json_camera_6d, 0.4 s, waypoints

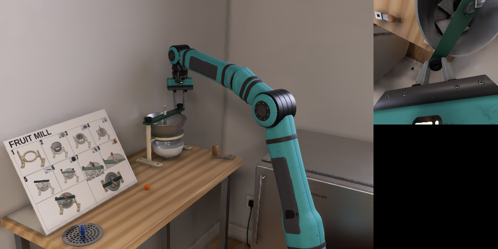R -31 -88 1821, -1 95 31, -99 4 -15, 29. Camera 689, 1 -95 -31
{"arm": {"position": [-0.031, -0.088, 1.821], "rotation": [0.156, 0.308, -0.939, -0.988, 0.041, -0.151], "gripper": 0.029}}

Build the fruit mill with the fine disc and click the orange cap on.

{"arm": {"position": [-0.030, -0.088, 1.821], "rotation": [-0.748, 0.203, -0.632, -0.664, -0.239, 0.709], "gripper": 0.019}}
